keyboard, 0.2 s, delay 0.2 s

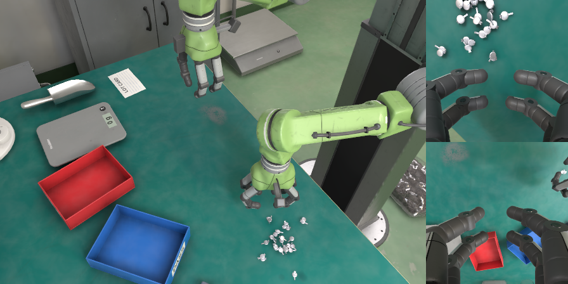R -26 555 636, 0 100 0, 50 0 -86, 27, tips 18 -23 147, 18 20 147, -18 20 147, -18 -20 147. L 131 783 480, 1 100 1, -100 1 -4, 28, tips 18 26 131, 18 -18 131, -18 -18 131, -18 19 131. Camera 834, 0 76 65, 100 0 0

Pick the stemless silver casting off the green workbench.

R> x23 index 0 3 1 middle 0 3 1 ring 0 -3 1 L> f7 q1 x9 thumb 0 -1 0
